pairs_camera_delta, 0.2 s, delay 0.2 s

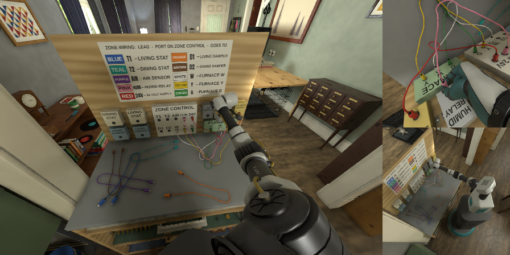R 227 -63 877, 49 2 87, -70 61 38, 0, tips 16 40 123, 17 62 125, 6 45 63, -10 43 56, -22 42 51. Base. Head -38 39. Camera 1554, 0 -77 -63

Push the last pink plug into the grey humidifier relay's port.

position x=+0 y=+0 z=-2 rotation rx=+0.1 ry=+0.0 rz=+0.0 thumb thumb_x=+2 thumb_y=+15 thumb_z=-6 index index_x=+2 index_y=-17 index_z=-6 ring ring_x=+0 ring_y=+0 ring_z=+0 little little_x=+1 little_y=-1 little_z=+0 | base forward=+0 left=+0 turn_left=+0.0 | head pan=-0.1 tilt=+0.0
